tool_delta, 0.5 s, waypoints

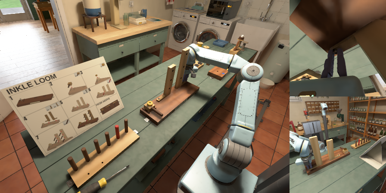R 298 546 841, -2 100 -3, -92 -3 -40, 9. Camera 601, 3 65 76, 100 -5 0

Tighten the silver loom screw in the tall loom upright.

R499499500500501538491
